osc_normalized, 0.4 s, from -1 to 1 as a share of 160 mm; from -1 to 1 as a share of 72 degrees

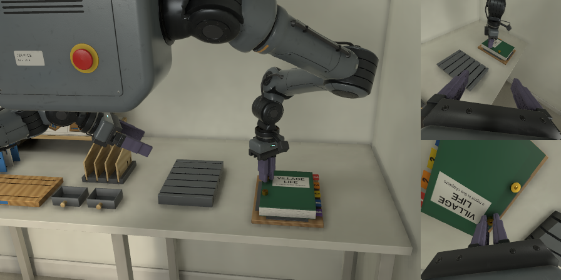R 406 -322 58, 0 0 -100, -68 73 0, 14. L 223 -16 238, 39 -73 -56, -88 -47 0, 94. Base. Camera -711 -369 673, 90 17 -41, 17 -98 -4

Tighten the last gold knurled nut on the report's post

[0.000, 0.001, -0.002, 0.001, 0.001, -0.664, 0.80, 0.000, 0.000, 0.000, 0.000, 0.000, 0.000, -1.00, 0.000, 0.000, 0.000]
